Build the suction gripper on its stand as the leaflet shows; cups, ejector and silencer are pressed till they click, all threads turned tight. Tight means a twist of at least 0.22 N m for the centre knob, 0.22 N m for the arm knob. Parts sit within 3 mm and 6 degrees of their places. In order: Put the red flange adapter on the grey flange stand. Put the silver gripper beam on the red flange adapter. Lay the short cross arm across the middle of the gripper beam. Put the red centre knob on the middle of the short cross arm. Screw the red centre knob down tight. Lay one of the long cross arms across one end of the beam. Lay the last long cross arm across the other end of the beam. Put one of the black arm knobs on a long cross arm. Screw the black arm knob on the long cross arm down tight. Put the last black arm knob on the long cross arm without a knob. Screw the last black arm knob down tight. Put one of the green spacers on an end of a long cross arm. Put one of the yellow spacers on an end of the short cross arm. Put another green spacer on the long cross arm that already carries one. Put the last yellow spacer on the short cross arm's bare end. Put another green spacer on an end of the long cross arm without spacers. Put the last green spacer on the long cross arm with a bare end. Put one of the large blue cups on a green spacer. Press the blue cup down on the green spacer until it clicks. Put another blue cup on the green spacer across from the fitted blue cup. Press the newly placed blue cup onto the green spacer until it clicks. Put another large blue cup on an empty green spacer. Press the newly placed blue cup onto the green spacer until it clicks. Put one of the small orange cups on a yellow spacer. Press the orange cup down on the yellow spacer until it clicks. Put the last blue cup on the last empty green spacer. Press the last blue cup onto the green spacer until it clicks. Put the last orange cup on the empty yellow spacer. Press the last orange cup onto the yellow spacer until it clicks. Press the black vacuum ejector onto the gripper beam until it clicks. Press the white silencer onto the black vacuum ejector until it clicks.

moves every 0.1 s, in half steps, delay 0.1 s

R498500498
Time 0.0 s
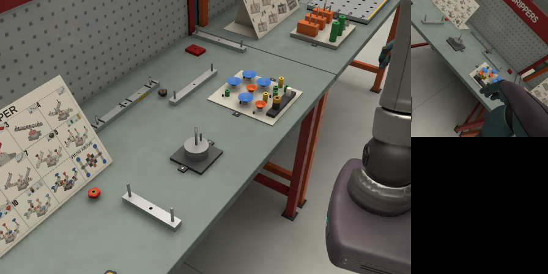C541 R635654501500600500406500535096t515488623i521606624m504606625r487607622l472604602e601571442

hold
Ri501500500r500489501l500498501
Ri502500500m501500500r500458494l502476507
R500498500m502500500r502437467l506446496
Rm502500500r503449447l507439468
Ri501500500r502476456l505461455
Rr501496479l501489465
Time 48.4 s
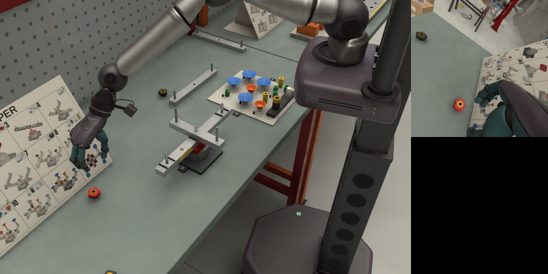C541 R421701460500600500431500428046t515517624i524577626m506578625r490541566l479539559e505601508

B498513500
hold
hold
hold
hold
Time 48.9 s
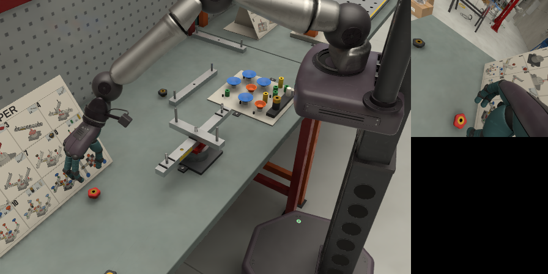C541 R419701450500600500431500428046t515517624i524577626m506578625r490541566l479539559e504600501

hold
hold
hold
R502526502
R502554502
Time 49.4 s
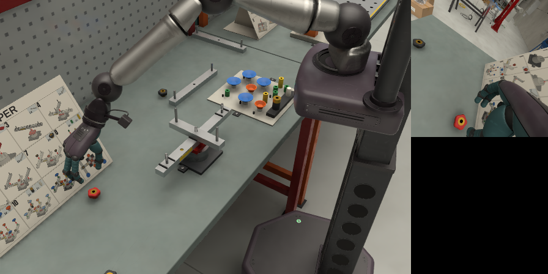C541 R419701449500600500431501428046t515517624i524577626m506578625r490541566l479539559e504601500

R502578500
R502580502
R504560502
R504534502
hold
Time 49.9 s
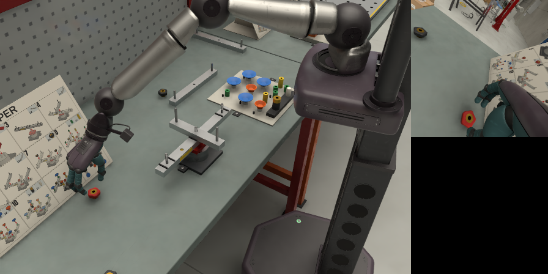C541 R419713449501600500431501428046t515517624i524577626m506578625r490541566l479539559e502611500

R502502502500500502500
hold
hold
R504522500498502500500
R504544500498504500500t500505500i500494500m500495500
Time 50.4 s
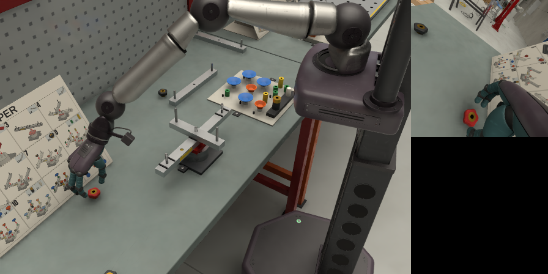C541 R419716449500600500431500428046t515517624i524577626m506578625r490541566l479539559e502612500

R504544500
Rt500505500i500494500m500495500
Rt500504500i500494500m500495500
R502502502t500504500i500494500m500495500
Rt500504500i500494500m500495500
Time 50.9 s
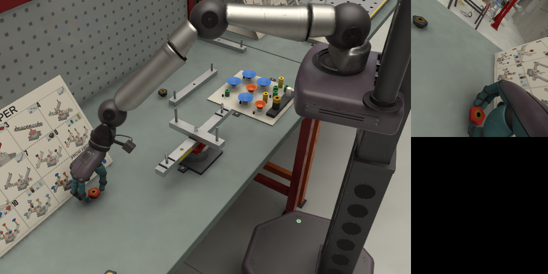C541 R419722449500600500430500429034t515522624i524570626m506571625r490541566l479539559e501617500

Rt500501500i499499500m500495500
Ri499498500m500499500
Rt500509498i499495498m500497498r500500499l500500499
Rt501517496i499491497m500494497r500500497l500500498
Rl501500497
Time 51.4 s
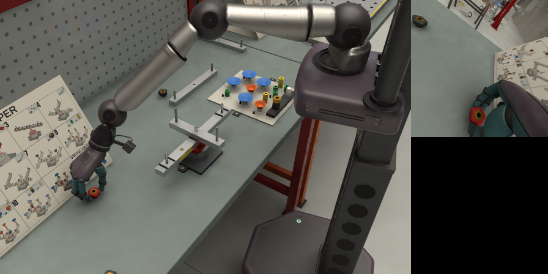C541 R419722449500600500430500429029t515523625i524566626m506567625r490541566l479539559e501618500

Rt501516496m500493498r500500497
Ri499492498r500500497l501501497
Rt502517496r500500497
Ri499491498r500500497l500500498
Rr500500497l500500498
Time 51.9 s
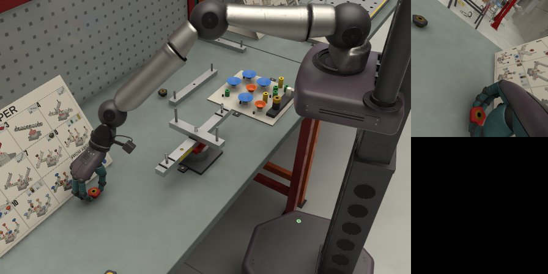C541 R419722449500600500430500429027t515525624i524565625m506567625r490540561l479540555e501618500

Rl500500498
R504494500r500501497l500501498
R504474500
R504456500
R502456502
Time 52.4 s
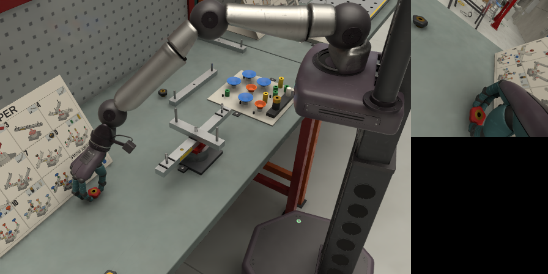C541 R419722449500600500430500429026t515525624i525565625m506567625r490541557l479540552e501617500

R502470502r499501499l500501499
hold
hold
hold
B500499500
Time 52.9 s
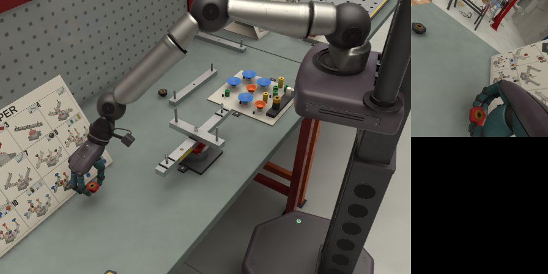C541 R419716449500600500430500429026t515525624i525565626m506567625r490542556l478541551e502612500

B498491500
B494476500
B490461500
B487452500
B486450500
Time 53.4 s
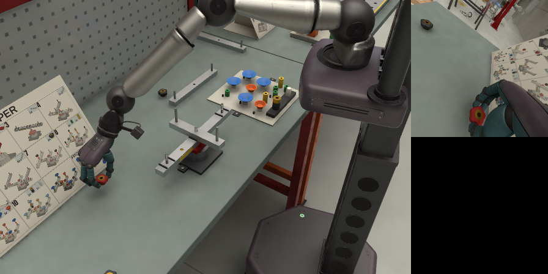C541 R424716457500600500430500429026t515525624i525565626m506567625r490542556l478541551e507612508

B488456500
B492468500
B496484500
R498500496502500500500
hold
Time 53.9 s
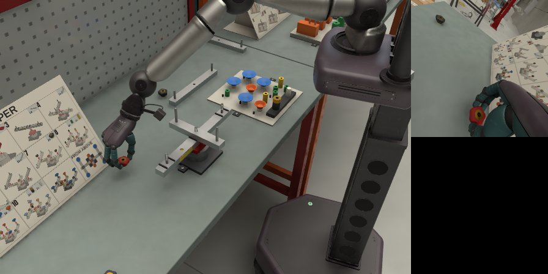C541 R436716475500600499430499429026t515525624i525565626m506567625r490542556l478541551e519613525

R502498498t503516496r500501499
hold
hold
hold
hold
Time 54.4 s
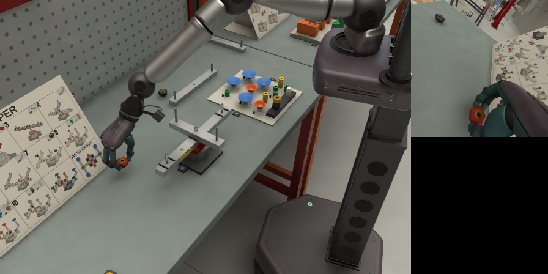C541 R436716474500600500430500429027t516525624i525565626m506567625r490543556l478541551e519612524

hold
R512466505
R525432508
R553406518
R582402525500498500500
R606408530t502519495i498490497m500492497
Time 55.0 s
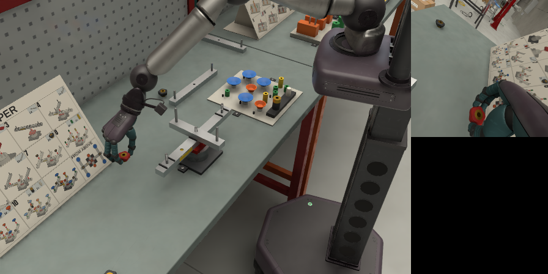C541 R438711474500600500430500429026t516525624i525565626m506567625r490543556l478541551e520603526

R620416533t502521494i498489497m500491497
R628426536
R631432538500498498500
R635440539500496498500
R637448539
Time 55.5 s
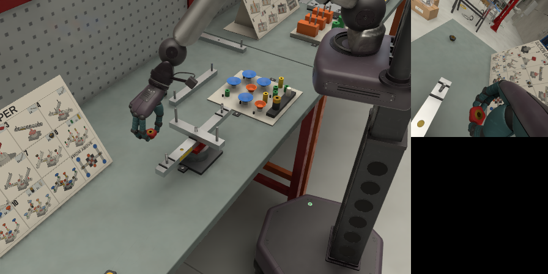C541 R461692481499600500430500429026t516525624i525566626m506567625r490543556l478541551e531579538

R639462541
R633480539
R606508530500498498500
R573532520
R539534511
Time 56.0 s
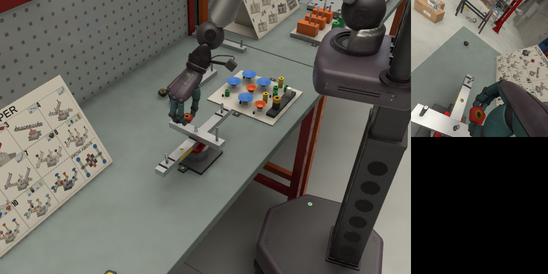C541 R486686488500600500431500427026t516525624i525566626m506567625r490543556l478541551e544566549

hold
hold
hold
hold
hold
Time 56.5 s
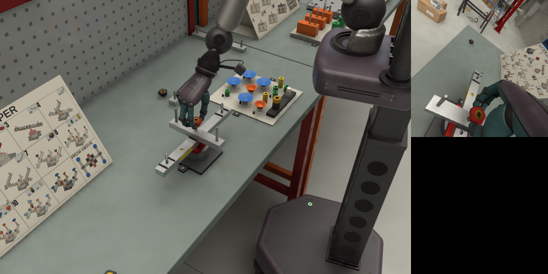C541 R491691489500600500432500427026t516525624i525566626m506567625r490543556l478541551e543568551

hold
hold
hold
R502500502
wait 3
R502498500
hold
hold
R502504500500500502500
R502508502
R502514502
R502514502
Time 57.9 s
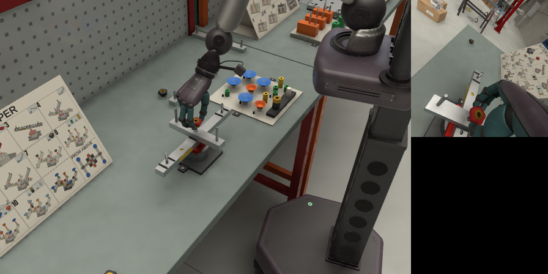C541 R490691489500600500432500427026t516525624i525566626m506567625r490543556l478541551e542569551

hold
R504506500
hold
hold
hold
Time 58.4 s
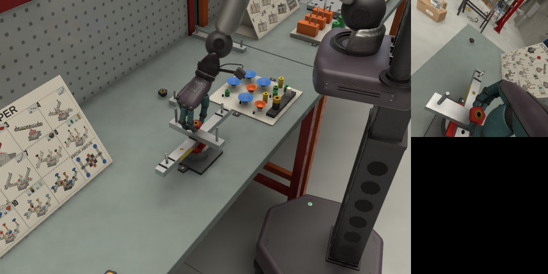C541 R490694490500600500432500427026t516525624i525566626m506567625r490543556l478541551e541571552

R502504500
R502508500
R502510500
R502506500498506500500
R502502498498548500500
R502500498498594500500e500454376
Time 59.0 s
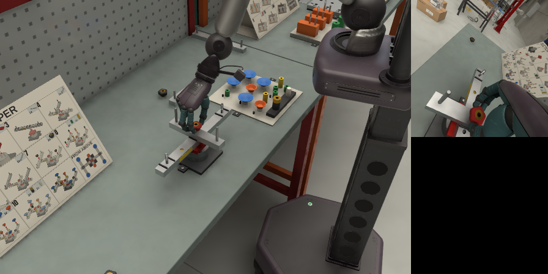C541 R490695490500600500432500427026t516525624i524565626m506567625r490543556l478541551e540572552

R502500500500624500500
R502500502502634500500e508456316
R502500504502636502500
R502498504502636502500t506522494e503496362
R502498502502638502500e489518405
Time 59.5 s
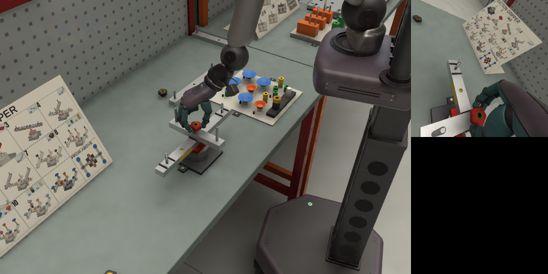C541 R490695489500600498400500491026t513524624i524564625m506567625r490543556l478541551e541564525

R502500502502646498500
R504500502502654496500t507523494m499492497
R506500500500658496500
R508500501500660496500
R508500499500662498500
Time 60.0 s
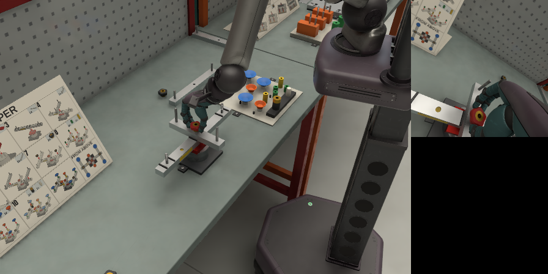C541 R490695490498600499438500578026t513523624i524563625m506566625r490543556l478541551e537570510

R506500498498662498500
R506500496498662498500
R504500498498648498500t504515496i499493498m500494498
R504500496498604498500t501503500i500498500m500498500
R502500498t499498500i500501500m500501500
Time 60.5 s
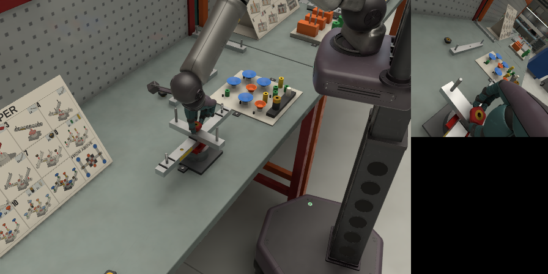C541 R490695490498600500540501592026t515525624i525565626m505567625r490543556l478541551e529583509

R502500498500524498500t499496500i499503500m500503500
Rt500493500i500508500m500506500r500500501l500500501
Rt501494500i499510500m500507500r500499504l500499503
Rt501497500i499508499r500497505l501497504
Rt501500500i499502500m501502500r500498506l501498505
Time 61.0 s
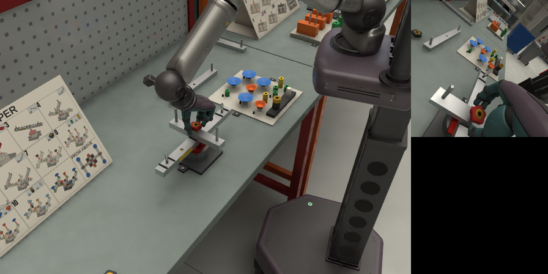C541 R490695489500600500561500579040t514518624i525573626m506573625r490542557l478541552e527587510

R502498502498486500500i500499500r500499503l500499503
R502498502500444502500r500500502l500500502
R502498502500400502500t500501500r500500502l500500502e525456482
R504498500500368502500
R504496500502354500500r500500502l501500502
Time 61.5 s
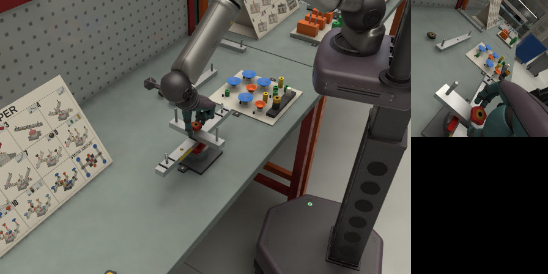C541 R490696490499600500542501591042t515518624i524575626m506575625r490540563l478539557e528584509

R504496500502348500500r500500502l501500502
R502496498502346500500r500500502
R502498498502346500500
R504498498502346500500
R506498498502350500500
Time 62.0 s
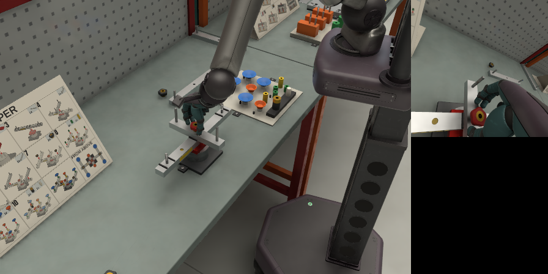C541 R489695490499600500445500584041t515519624i524575626m506575625r490540566l479539560e536571510

R510498499500354500500
R512500501500356498500e510482607
R512500501500356498500e501502643
R510500503500352500500
R508498503498350500500
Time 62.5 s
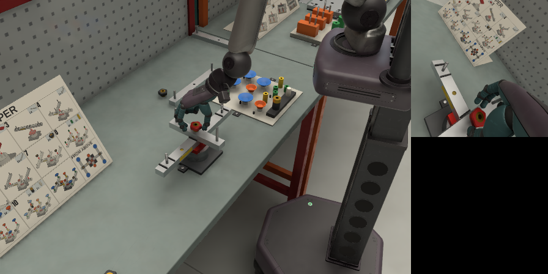C541 R490695489500600500400500499041t515519624i524575626m506575625r490540566l479539560e540565525

R508498505498346502500
R505498508500346502500
R501498512500346504500e493606646
R499496514500348502500
R497496514498348502500
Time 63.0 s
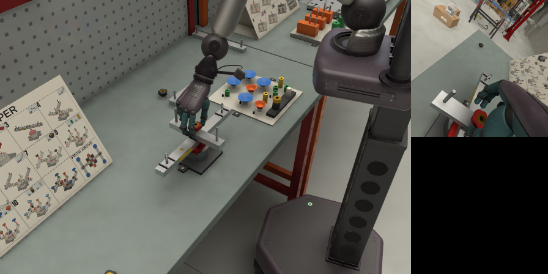C541 R491696488500600501450501413041t515519624i524575626m506575625r490540566l479539560e539577557

R497496512498348500500
R497498510498346500500
R500498506500346498500
R500500504500346498500
R500498504500352498500
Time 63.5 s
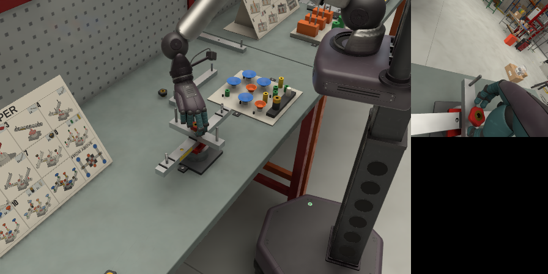C541 R491695489498600500541501409041t515519624i524575626m506575625r490540566l479539560e531596560

R500498504500390498500
R500496502500434498500
R502498502
hold
hold
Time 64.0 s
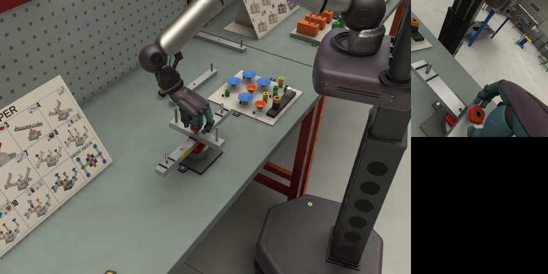C541 R490695490499600499594500465041t515519624i524575626m506575625r490540566l479539560e524603546

hold
R502498500502490500500
R502496500502480500500
R502496500500472500500
R502496500500470500500t500505500i500494500m500495500
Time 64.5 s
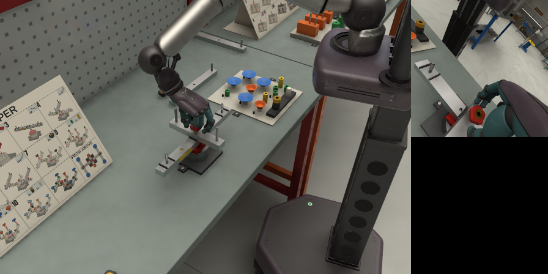C541 R490695489500600500595500469041t515519624i524575626m506575625r490540566l479539560e523603544

hold
Rt500505500i500494500m500495500
Rt500505500i500494500m500495500
R504500502500498500500i500496500m500495500
Rt500499500i500499500m500495500
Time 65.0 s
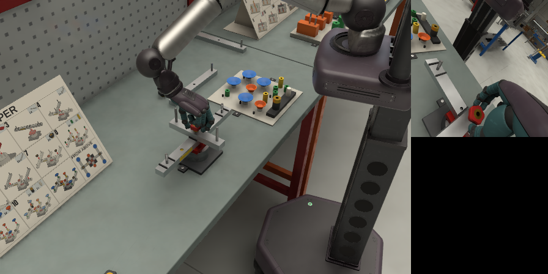C541 R490695489500600500599500483030t515523625i524569626m506569625r490540566l479539560e522604541

Rt500502499i499497499m500499499
Rt501510498i499493498m500497498r500500499l500500499
Rt502519495i499489497m500494497r500500497l500500497
Rt502518496i499490498l501500497
R502498500500508500500m499493498r500500497
R502498500500548500500r500500497l501501497
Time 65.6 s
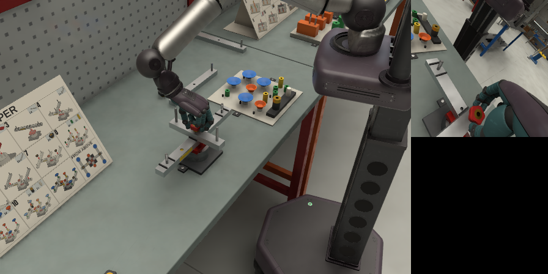C541 R490695489500600500599500483026t515525624i525567626m507566625r490540564l479539557e522604541

R502498502500594500500t502517496i498490497
R502498502500630500500t502518496i498489497r500500497
R502498502500650500500t502519495m500493498r500501497l500500498
R502498502498658500500t503521494i498488497m500492497l500500498
R502498502498660500500t503523493m500491497r500501497l500500498
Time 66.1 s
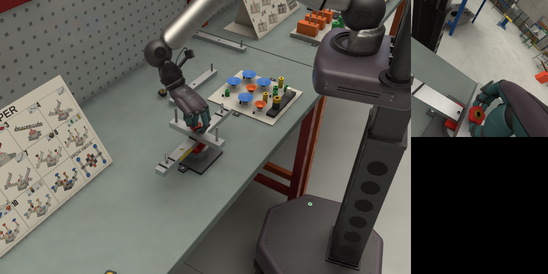C541 R490695489500600501580501440026t514525624i524567626m506566625r490540560l479540554e527599553

R502498502498660500500i498488496l500501498
R504498500498660500500r500501498
R504498500498662502500m500492497
R504498500498662502500
R504498500500660502500t505523493i498489497r499502499l500501499
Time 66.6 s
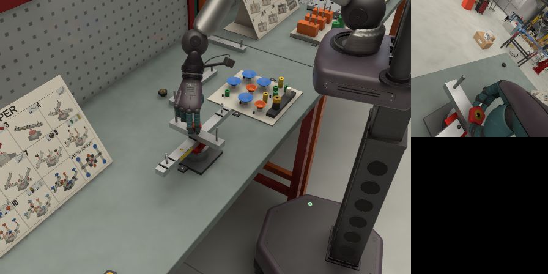C541 R490695489501600501474501403026t513524624i525565625m506565625r490542556l479541551e538582562

R504498502500658502500e506404320
R504498504502652502500
R504498504502646502500t508524493i498491497e509452308
R504498504504640502500
R504496502504636502500e505496360
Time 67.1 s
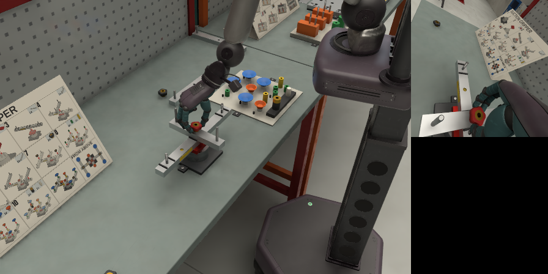C541 R490695490501600499403501475025t512524624i524565625m506565625r490543556l478542550e540565531

R504496500504636502500
R504498500504642500500e482534426
R506498498502650498500
R506498498502656498500
R506498496500658498500
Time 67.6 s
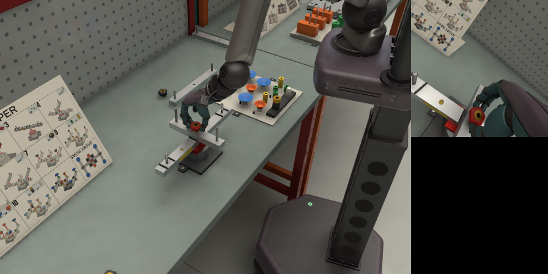C541 R490695490499600499423499564026t513524624i524565625m506564625r490543556l478542550e539567511

R506498496500660498500t507524493
R504498496500660498500
R504498496498660498500
R502498496498646498500t504516496i499493498m500495498
R502498496498602498500t500503500i500498500m500499500
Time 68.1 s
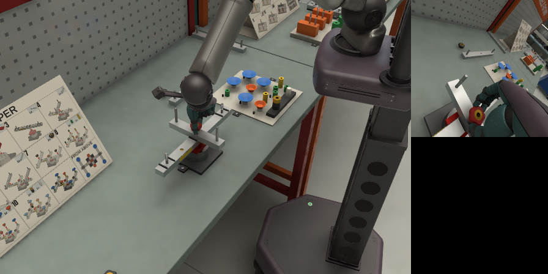C541 R491695490499600500521500598026t515524624i524566625m506565625r490543556l478542550e530581507

R500498498500556498500t499498500i500501500m500501500
Rt499496500i500503500m500503500
Rt501494500i499507500m500507500r500499501l500500501
Rt501494500i499508500m500509500r500498504l500499503
Rt501498500i499505500m500507500l501497504
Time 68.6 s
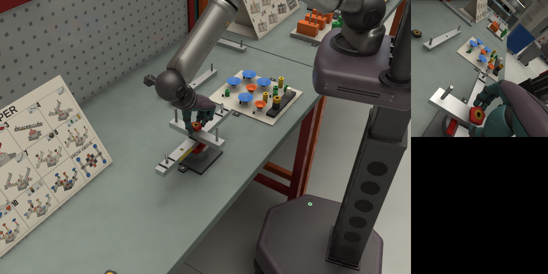C541 R491695490500600500561500579034t513520624i524570625m506569625r490543556l478542551e527587509

Ri500502500m500503500r500498506l500499504
R504498500500486500500t501501500r500500504l500499502
R504498502500444500500t501501500r500500504l500500502
R504498502498400500500r500501503
R502498502500368500500r500500502l501500502
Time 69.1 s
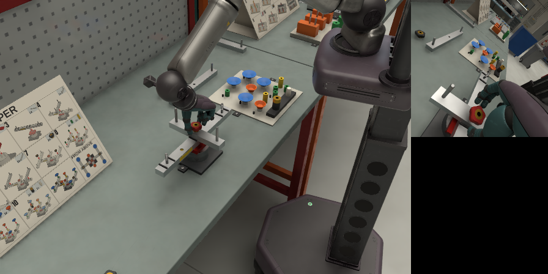C541 R490695490500600500554500584042t515518624i524575626m506575625r490541563l478539555e527586509

R502496500500354500500r500500502
R502496498500348500500l501500502
R502496498500346500500r500499501
R504498498500346500500l500500502e542432521
R504498498500346502500
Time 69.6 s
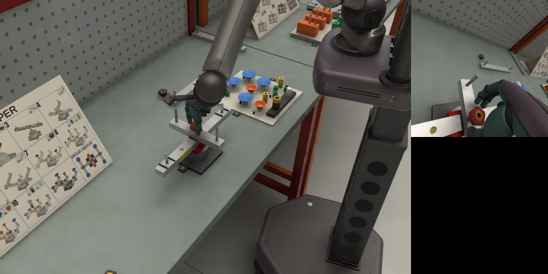C541 R490695490500600500464500593041t515519624i524575626m506575625r490541566l479539558e534574510

R506498498500350500500
R508498499500354500500
R510500501500358498500e513478591
R512500501500360498500e502498625
R512500501498356498500
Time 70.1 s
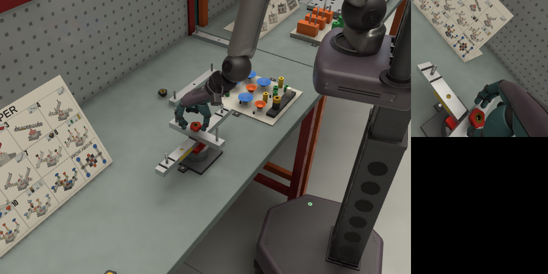C541 R489695489499600500402499519042t515518624i524575626m506575625r490540566l478539559e540564518

R510500501498352500500
R506498504498348500500
R504498506498348502500
R499496512498346502500e493612662
R497496514498348504500
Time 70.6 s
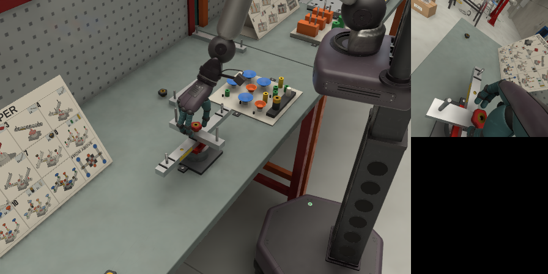C541 R491696488501600500432501427041t515518624i524575626m506575625r490540566l478539559e539572550

R497496512498346502500
R497496510498346502500
R499498508498346500500
R500498506498348498500
R502498504498348498500
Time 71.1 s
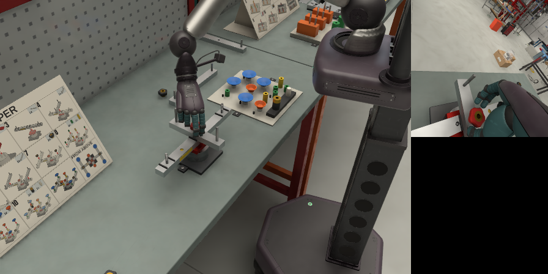C541 R491695489499600501519501402041t515518624i524575626m506575625r490540566l478539559e533593563

R502498502500350498500
R502496502500384496500
R500496502500430496500
hold
R502498502
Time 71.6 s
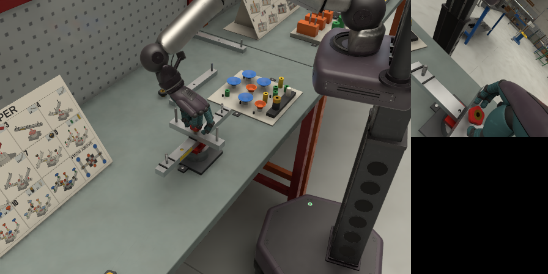C541 R491695489500600500592500462041t515519624i524575626m506575625r490540566l478539559e524604547

R502500500502496500500
R502500500
hold
hold
R504498502500492500500
